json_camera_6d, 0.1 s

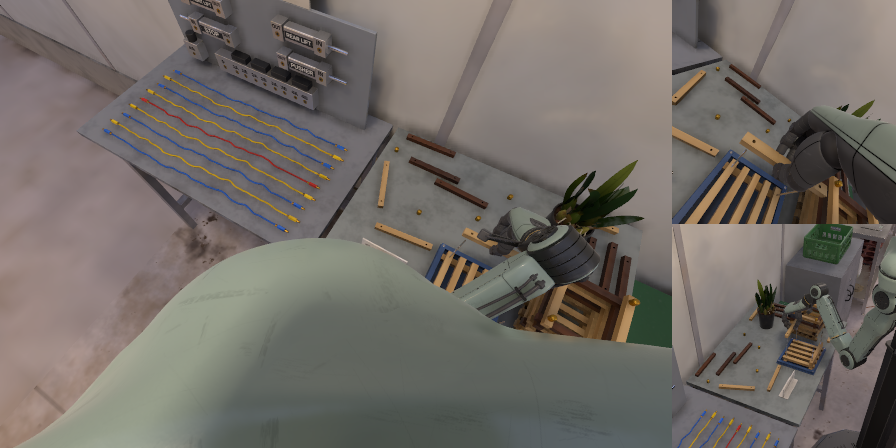R 375 50 723, -3 47 88, 50 -76 42, 13, tips 20 44 148, 28 76 148, 5 76 147, -14 48 80. Base. Camera 878, 0 -44 -90
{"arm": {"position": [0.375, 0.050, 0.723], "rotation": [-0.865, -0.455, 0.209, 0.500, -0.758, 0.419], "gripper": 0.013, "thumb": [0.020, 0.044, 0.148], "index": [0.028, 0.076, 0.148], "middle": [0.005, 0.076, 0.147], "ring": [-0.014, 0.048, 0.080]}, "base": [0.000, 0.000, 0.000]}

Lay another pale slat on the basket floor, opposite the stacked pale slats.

{"arm": {"position": [0.375, 0.055, 0.731], "rotation": [-0.866, -0.454, 0.211, 0.500, -0.754, 0.426], "gripper": 0.000, "thumb": [0.021, 0.059, 0.143], "index": [0.028, 0.068, 0.145], "middle": [0.005, 0.070, 0.145], "ring": [-0.013, 0.048, 0.080]}, "base": [0.000, 0.000, 0.000]}
